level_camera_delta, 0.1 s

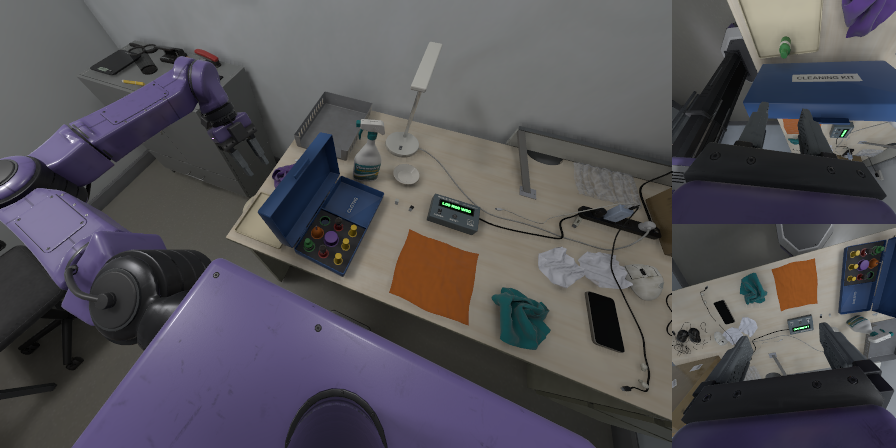R 399 118 167, 0 100 0, -91 0 42, 94. L -217 462 425, 35 89 -30, 66 -1 75, 43. Base. Head 25 62. Camera 747, 0 88 47, 100 0 0

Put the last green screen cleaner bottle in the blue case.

R501500500 L495550495500487501500
